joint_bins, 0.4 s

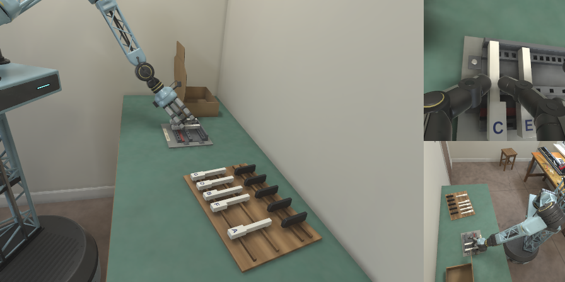R joints -81 55 -32 113 31 -12 94, 574 521 56, 64 15 -75, 44 -87 20, 8, tips 0 -16 175, 30 95 176, 0 15 178, -30 95 176. Torso joints 579. Base. Camera 879 -593 555, -12 87 -47, 98 18 10

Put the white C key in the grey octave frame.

131 132 131 125 128 126 128 0 128 128 128 128 128 128 128 128 128 128 128 128 128 128 128 128
